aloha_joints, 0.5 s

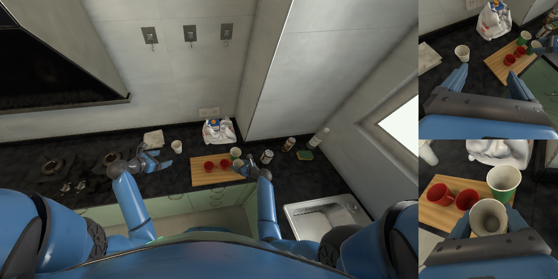R joints 10 -5 90 41 -54 120, 533 -173 88, 62 43 -66, 57 -82 0, 70. L joints 29 -8 128 44 -93 128, 462 252 278, 61 -45 -65, -60 -80 0, 88. Torso joints 827. Base. Head 2 53. Camera 105 2 915, 61 2 -80, 3 -100 0
[0.512, -0.137, 2.231, 0.771, -1.624, 2.228, 0.93, 0.168, -0.086, 1.579, 0.713, -0.943, 2.095, 0.75, 0.827, 0.000, 0.000, 0.000, 0.029, 0.920]

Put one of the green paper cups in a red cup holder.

[0.513, -0.138, 2.231, 0.772, -1.624, 2.227, 0.93, 0.168, -0.095, 1.647, 0.686, -0.988, 2.142, 0.69, 0.827, 0.000, 0.000, 0.000, 0.029, 0.920]
